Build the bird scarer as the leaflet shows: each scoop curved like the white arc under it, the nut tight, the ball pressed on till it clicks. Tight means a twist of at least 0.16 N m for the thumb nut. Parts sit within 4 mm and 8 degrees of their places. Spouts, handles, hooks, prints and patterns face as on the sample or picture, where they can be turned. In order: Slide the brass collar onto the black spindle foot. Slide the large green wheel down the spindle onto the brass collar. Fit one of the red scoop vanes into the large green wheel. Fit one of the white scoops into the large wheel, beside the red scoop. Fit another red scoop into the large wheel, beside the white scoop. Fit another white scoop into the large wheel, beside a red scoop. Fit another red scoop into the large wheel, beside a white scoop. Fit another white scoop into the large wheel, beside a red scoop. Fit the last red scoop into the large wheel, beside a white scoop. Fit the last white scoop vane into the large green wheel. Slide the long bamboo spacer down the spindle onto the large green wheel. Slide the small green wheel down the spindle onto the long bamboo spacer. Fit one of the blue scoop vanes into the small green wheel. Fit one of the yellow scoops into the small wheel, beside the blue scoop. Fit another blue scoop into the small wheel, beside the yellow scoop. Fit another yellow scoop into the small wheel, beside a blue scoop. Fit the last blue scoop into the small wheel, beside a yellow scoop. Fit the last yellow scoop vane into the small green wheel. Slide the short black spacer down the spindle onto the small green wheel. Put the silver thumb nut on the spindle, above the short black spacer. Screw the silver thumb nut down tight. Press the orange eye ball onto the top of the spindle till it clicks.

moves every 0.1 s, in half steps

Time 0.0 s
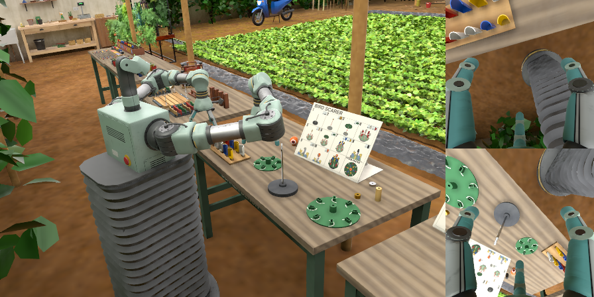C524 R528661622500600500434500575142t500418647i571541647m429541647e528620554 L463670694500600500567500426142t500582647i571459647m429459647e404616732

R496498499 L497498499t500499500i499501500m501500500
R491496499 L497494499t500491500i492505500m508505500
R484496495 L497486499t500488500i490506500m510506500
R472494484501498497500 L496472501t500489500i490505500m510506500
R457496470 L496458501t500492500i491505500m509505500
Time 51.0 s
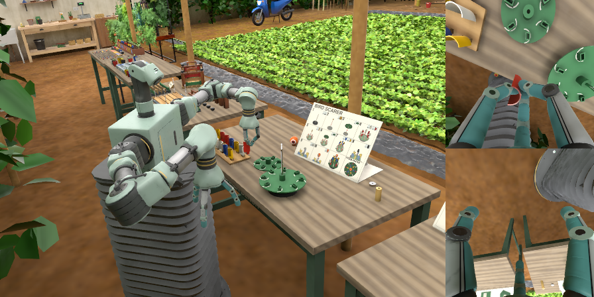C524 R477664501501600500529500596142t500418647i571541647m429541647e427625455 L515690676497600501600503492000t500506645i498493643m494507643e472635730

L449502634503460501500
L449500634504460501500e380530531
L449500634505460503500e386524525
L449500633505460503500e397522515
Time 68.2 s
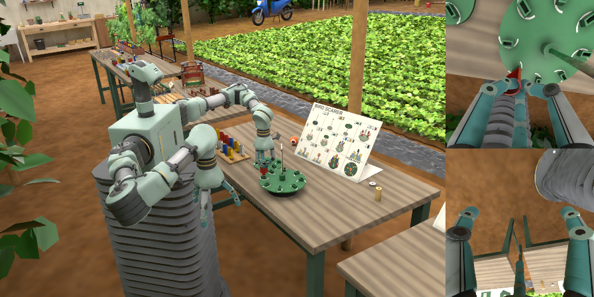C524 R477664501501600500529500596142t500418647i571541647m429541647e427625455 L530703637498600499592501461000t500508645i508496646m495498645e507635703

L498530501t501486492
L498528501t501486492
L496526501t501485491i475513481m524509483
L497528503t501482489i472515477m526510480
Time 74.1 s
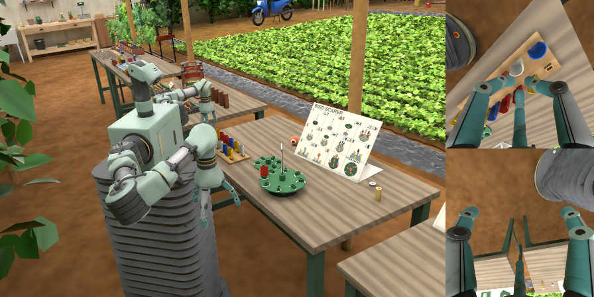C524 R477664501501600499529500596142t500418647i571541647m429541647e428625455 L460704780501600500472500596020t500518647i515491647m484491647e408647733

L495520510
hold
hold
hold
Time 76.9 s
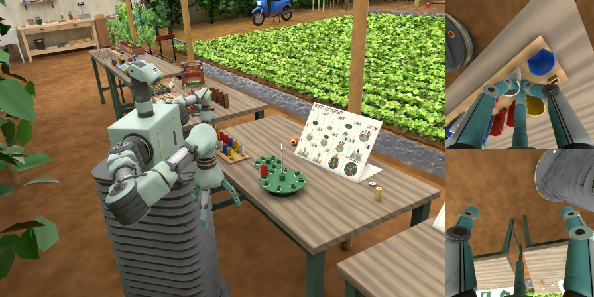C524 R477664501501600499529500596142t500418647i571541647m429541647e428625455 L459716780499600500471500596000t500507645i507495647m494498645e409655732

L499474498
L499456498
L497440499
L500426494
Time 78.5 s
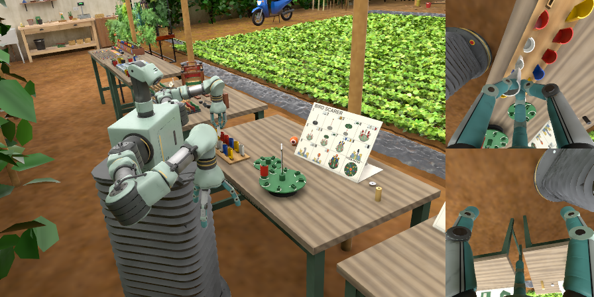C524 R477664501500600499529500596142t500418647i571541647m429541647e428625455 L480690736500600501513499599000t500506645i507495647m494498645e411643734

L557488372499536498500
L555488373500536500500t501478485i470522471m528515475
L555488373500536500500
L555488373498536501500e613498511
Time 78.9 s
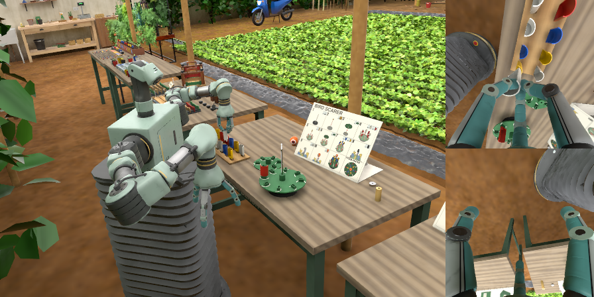C524 R477664501501600499529500596142t500418647i571541647m429541647e428625455 L490689714500600501534499594000t500507645i507496646m494498645e425643737

L555488373497536499500e623496504
L555488373497536499500
L556486374500536500500
L555488373500538500500
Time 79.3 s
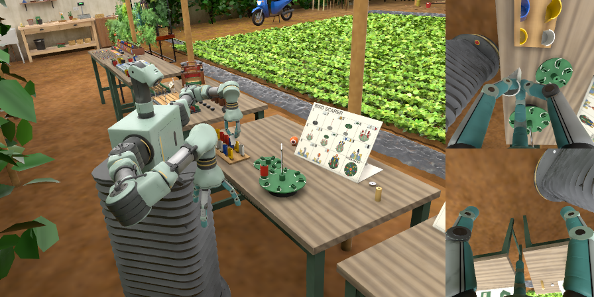C524 R477664501501600499529500596142t500418647i571541647m429541647e428625455 L500687693500600501553499585000t500507645i507496646m494498645e447641737

L555488373498538501500
L557488372497536499500e648454451
L555488373497536499500e643452441
L555488373499536498500e643450428
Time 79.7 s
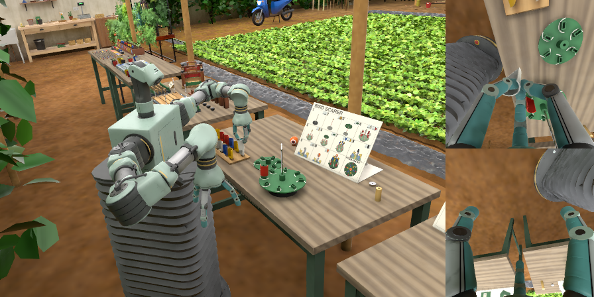C524 R477664501501600499529500596142t500418647i571541647m429541647e427625455 L510685671500600501570499571000t500507645i507496647m494498645e472634730

L556490374500536500500e637454417
L556488374500536500500
L558488374498536501500
L555492373497536499500
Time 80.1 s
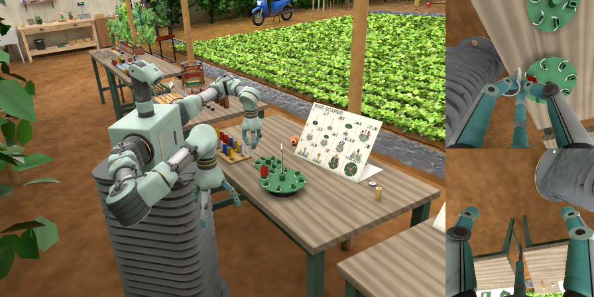C524 R477664501501600499529500596142t500418647i571541647m429541647e427625455 L520684650500600501584500555000t500507645i507496646m494498645e495626715

L554498375497536499500
L550512383499534498500
L544526397499530498500
L535542421499522498500
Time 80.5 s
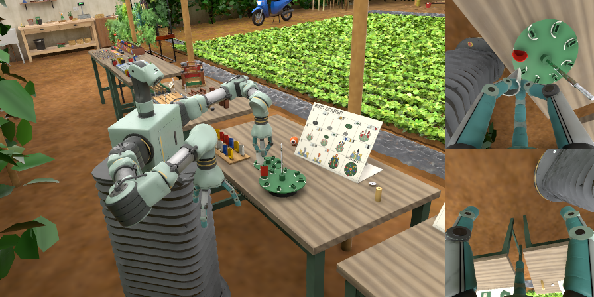C524 R477664501501600499529500596142t500418647i571541647m429541647e427625455 L529686630500600501593500537000t500507645i507496647m494498645e510624697

L524552446
L513550470
L504540486498502501500
L501524496
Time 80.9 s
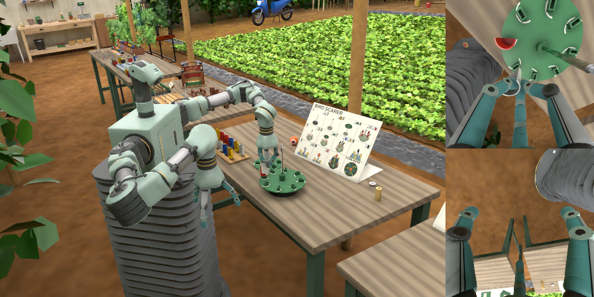C524 R477664501501600500529500596142t500418647i571541647m429541647e427625455 L533694622500600501595499532000t500507645i507496647m494498645e515629690

hold
L499502503499500498500
hold
hold
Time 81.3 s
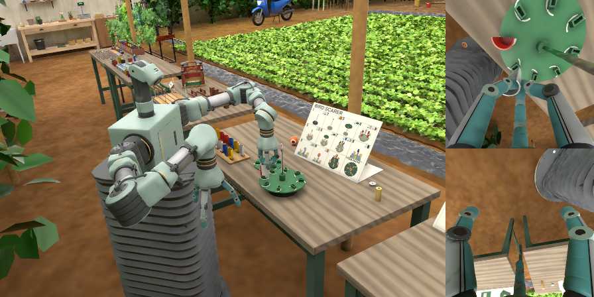C524 R477664501501600500529500596142t500418647i571541647m429541647e427625455 L533696622501600500595499531000t500507645i507496647m494498645e515630690

L498496501t501478485i469521470
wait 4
L499498503
hold
Lt501479485
Lt501479486
hold
hold
L497506503501504502500
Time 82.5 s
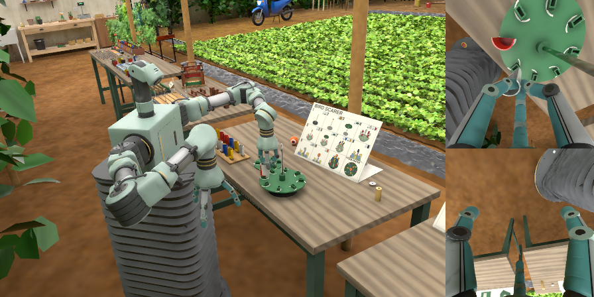C524 R477664501501600500529500596142t500418647i571541647m429541647e427625455 L533696622501600500595499532000t500507645i507496646m494498645e515630690

L496518506499506504500
L494534506499508504500
L494542506497508505500
L495542504
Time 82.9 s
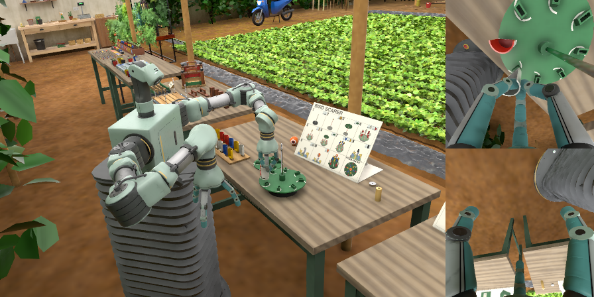C524 R477664501501600500529500596142t500418647i571541647m429541647e427625455 L532700623498600500596502528000t500507645i507496646m494498645e515632691

L496536501
L498532501
L498528501
L498528501
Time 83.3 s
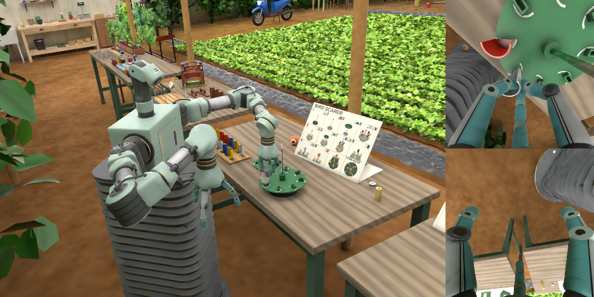C524 R476664501501600500529500596142t500418647i571541647m429541647e427625455 L532706623498600499596503527000t500507645i507496646m494499645e515636691

L496528501
L496524501
hold
Lt500477484i470518473m528514476
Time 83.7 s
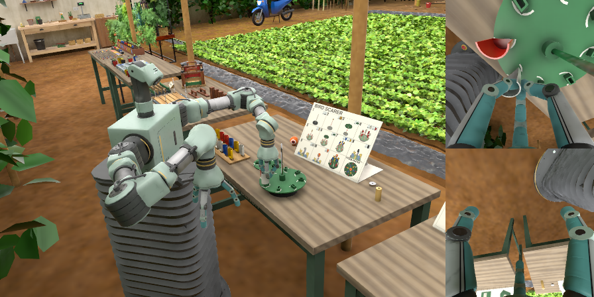C524 R476664501501600500529500596142t500418647i571541647m429541647e427625455 L532708622498600499596502527000t500507645i506496646m494499644e515637690

hold
hold
L497506505
L496498506
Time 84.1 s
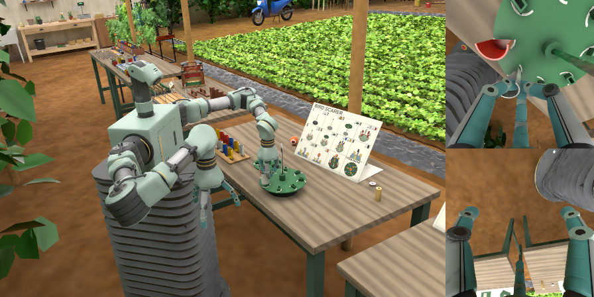C524 R476664501501600500529500596142t500418647i571541647m429541647e427625455 L532708622498600499596502527000t500506644i506495646m495502643e515637690

L494492508500506500500
L491488511500514500500
L489490518500526500500
L487492523500534500500
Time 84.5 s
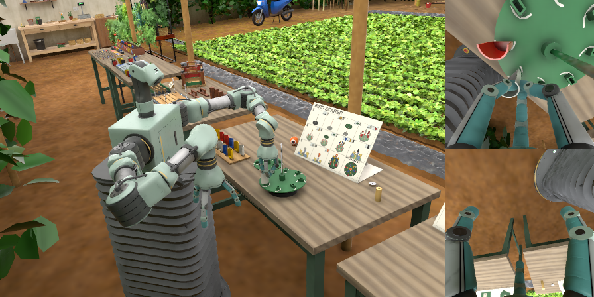C524 R477664501501600500529500596142t500418647i571541647m429541647e427625455 L532707624498600499598502520000t500506645i505494646m495502643e515636691

L486494528500540500500
L488496529500544500500
L491496530500544500500
L492496532500544500500
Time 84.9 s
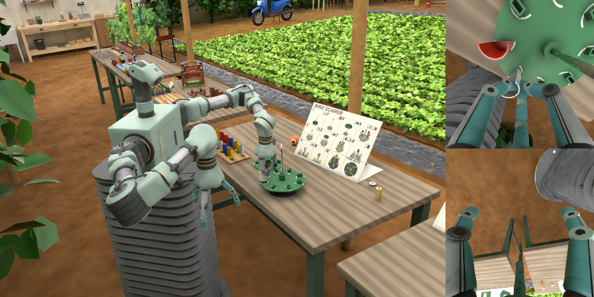C524 R477664501501600500529500596142t500418647i571541647m429541647e427625455 L530707629498600500600502495000t500506645i505494646m495502643e512634695

L493496532500544500500
L496496533500544500500e486486521
L498498532500544500500e488486514
L500498532500542500500i472521474m526510478
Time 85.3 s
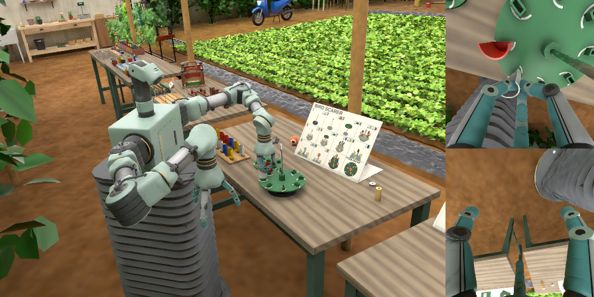C524 R477664501501600500529500596142t500418647i571541647m429541647e427625455 L530706634498600501595502469000t500506645i505494646m495502643e510632699

L500498527500538500500
L503496522500530500500t500483490i478516482m521508485
L502496514500518500500t500494497i492506495m508503496
L500498506500508500500t500501500i500499500m499500500
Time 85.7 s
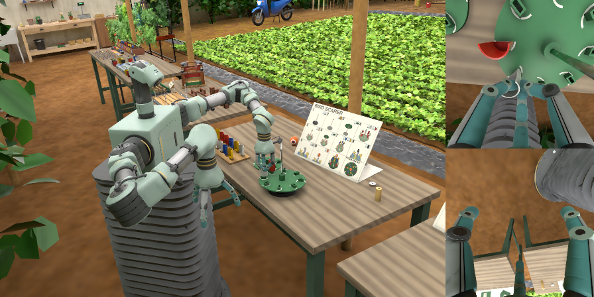C524 R477664501501600500529500596142t500418647i571541647m429541647e427625455 L530707638498600501587503451000t500507645i506494646m495503643e508631702

Lt500502500i501499500m498499500
Lt500503499i502499499m497498499
Lt500504499i503499499m496497500
Lt500505500i506498499m496494501
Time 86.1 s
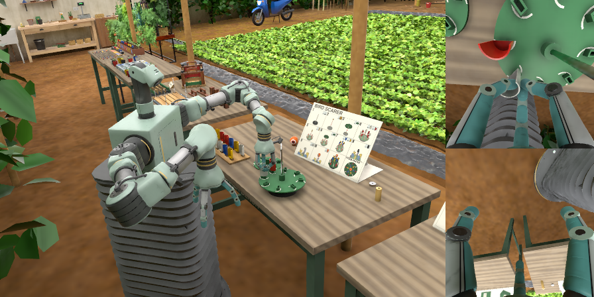C524 R477664501501600500529500596142t500418647i571541647m429541647e427625455 L530707638498600501587503451004t500510645i508493646m491501643e508631702

Lt500505501i505499500m495494502
Li504500501m496494503
Lt500502501m497495502
hold
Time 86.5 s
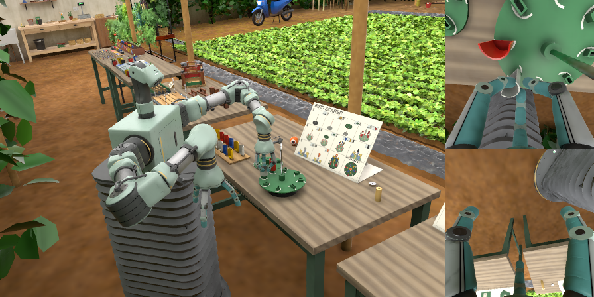C524 R477664501501600500529500596142t500418647i571541647m429541647e427625455 L530707638498600501587503451014t500515646i514492646m487494646e508631702

Lt500501501
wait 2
L498486501
L497474503
L495458510
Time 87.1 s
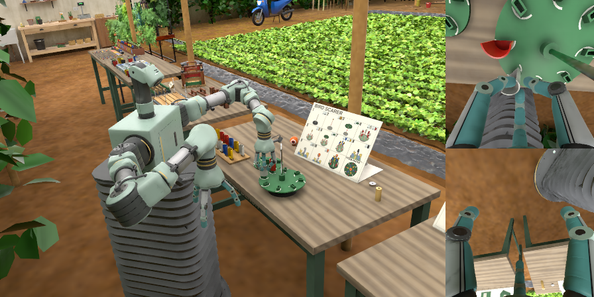C524 R477664501501600500529500596142t500418647i571541647m429541647e427625455 L530704638498600501587503451016t500516647i514492647m486492646e508630702

L487450523t500502500i502499500m498499501
L475450546500498500500
L463458573500496500500
L450472598500494500500
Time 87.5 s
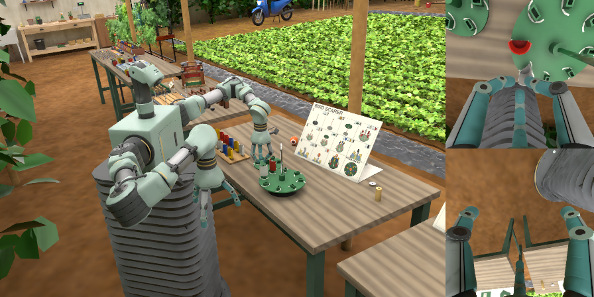C524 R477664501501600500529500596142t500418647i571541647m429541647e427625455 L526697646498600501588502452020t500518647i515491647m485492647e502628708

L443484615500492500500
L438492626500492500500
L437494628500492500500
L436494626502492499500
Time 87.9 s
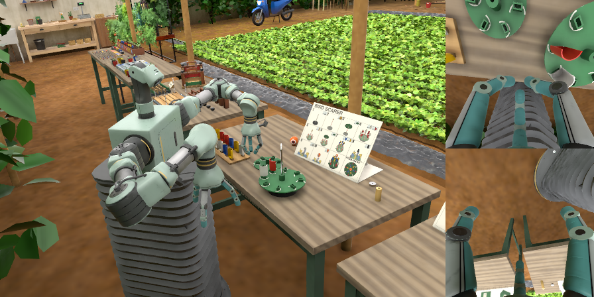C524 R476664501501600500529500596142t500418647i571541647m429541647e427625455 L516695667498600500590502456020t500518647i516491647m484491647e482632725

L436496626502492499500
L436496626502492499500
L436496626500492500500
L434494627500490500500e356552530
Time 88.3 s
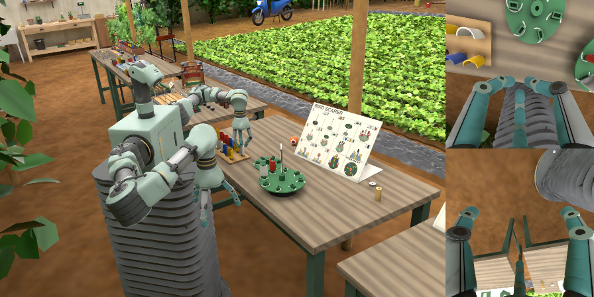C524 R477664501501600500529500596142t500418647i571541647m429541647e427625455 L505695688499600500592501460020t500518647i516491647m484491647e457641735

L434496627500490500500e363544518
L436496626502492499500e370532509
L436496626502492499500e379516502
L436494626502492499500e389502496
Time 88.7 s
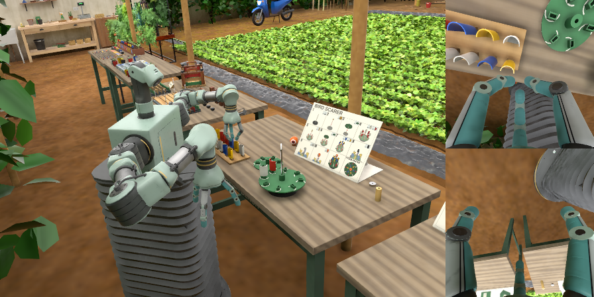C524 R477664501501600500529500596142t500418647i571541647m429541647e428625455 L495695710499600500594501465020t500518647i516491647m484491647e434648737

L436494626502492499500e396496492
L436494626502492499500e406490489
L436494626502492499500e418486487
L436496626502492499500e431482487
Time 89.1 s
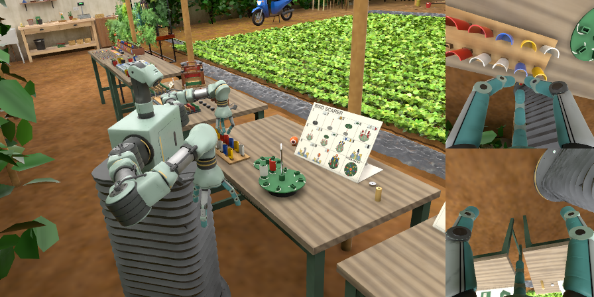C524 R477664501501600500529500596142t500418647i571541647m429541647e428625455 L484694732499600500595500470020t500518647i516491647m484491647e417647735

L436496626502492499500e441480488
L436498626500492500500e452484488
L438504626500492500500e465490490
L441516616500492500500
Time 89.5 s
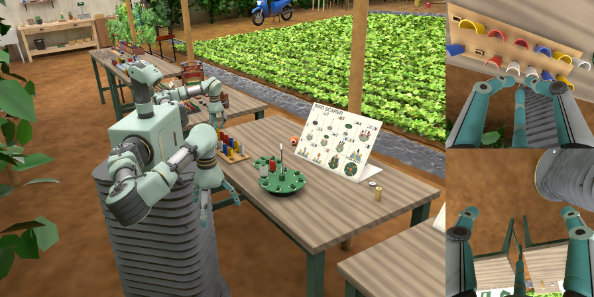C524 R477664501501600500529500596142t500418647i571541647m429541647e428625455 L474695753500600499597500475020t500518647i516491647m484491647e408644733

L446532604502494499500
L457546581502496499500
L469556559
L481552533502498499500
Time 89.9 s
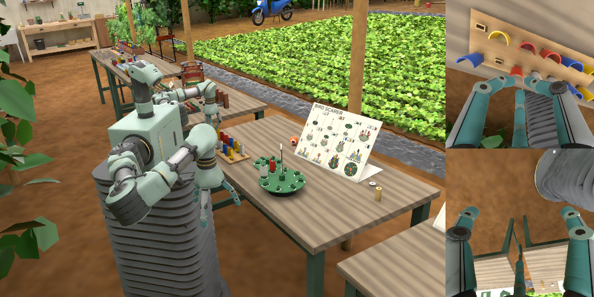C524 R477664501501600499529500596142t500418647i571541647m429541647e428625455 L467703767500600499597500477020t500518647i516491647m484491647e406646733

L490542514
L497524503
hold
hold
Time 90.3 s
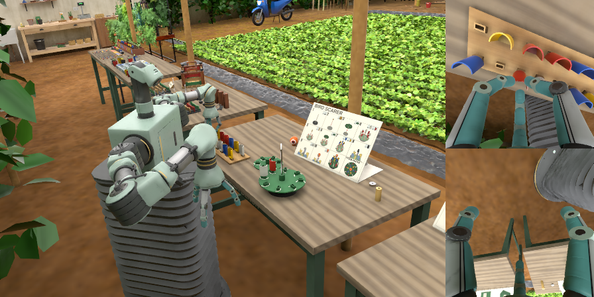C524 R477664501501600499529500596142t500418647i571541647m429541647e428625455 L466707768500600500597500477020t500518647i516491647m484491647e406648732

hold
L497496499
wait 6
L495506497e499514498
L493516498
L493530498500498500500
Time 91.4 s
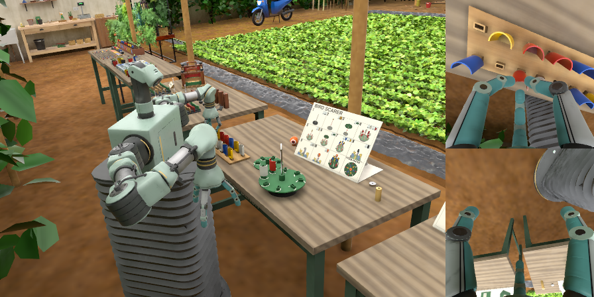C524 R477664501501600499529500596142t500418647i571541647m429541647e428625455 L466709768500600500597500477020t500518647i516491647m484491647e405650732

L495536497t500495500i496502500m505502500
L497536499m505503500
L497530499t500495500i496503500m506503500
L497518499t500494500i495503500m506503500
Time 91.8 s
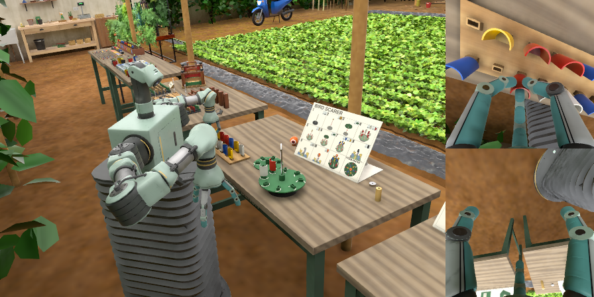C524 R477664501501600499529500596142t500418647i571541647m429541647e428625455 L466715768500600500598500478011t500513647i512493647m489494647e406653731

Lt500495500i495503500m506503500
Lt500495500i495503500m506503499
Lt500500499i495503500m501501499
Lt500494497i493504496m509505495
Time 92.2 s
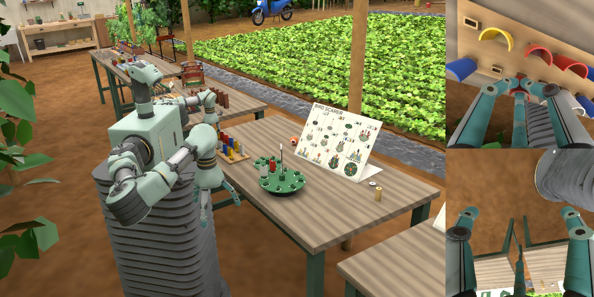C524 R477664501501600499529500596142t500418647i571541647m429541647e428625455 L466716767500600500598500478004t500510648i509495648m492495648e406654731

Lt500484490i481510486m521512485
Lt500475484i472515475m531518474
Lt500475483i471516474m533519470
Li472515475
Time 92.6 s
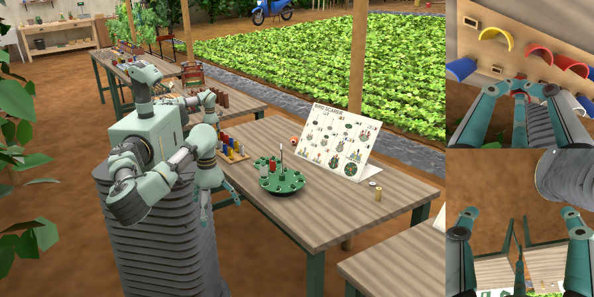C524 R477664501501600499529500596142t500418647i571541647m429541647e428625455 L466716767500600500598500478000t500507645i506497645m493496647e406654731

Lt500477485
L500486500i472514476
L500474500
L498454501
L497440499e497474503
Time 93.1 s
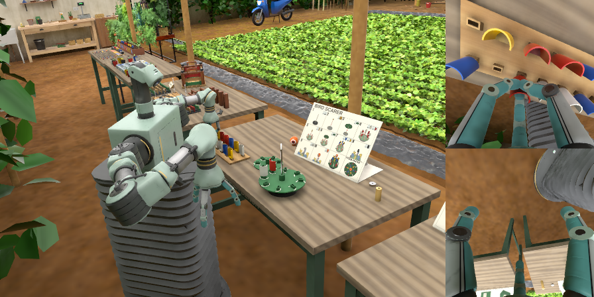C524 R477664501501600499529500596142t500418647i571541647m429541647e428625455 L466713768500600500598500478000t500506645i506497645m493495647e405652732

L500428494
L503422484500502500500
L512424467500508500500
L522428444500516500500
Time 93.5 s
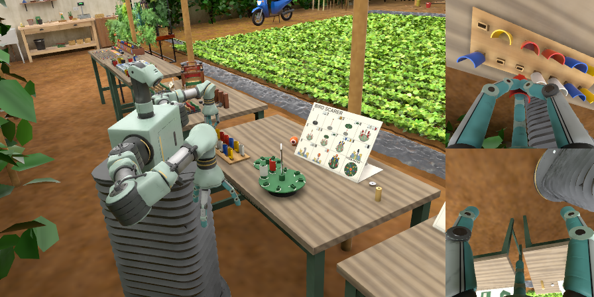C524 R477664501501600499529500596142t500418647i571541647m429541647e428625455 L466701766500600500597500477000t500506645i506497645m493495647e405646732

L535440419500526500500e503474503
L542452398500534500500e508484504
L550466383498538501500e521494508
L553476378498540501500
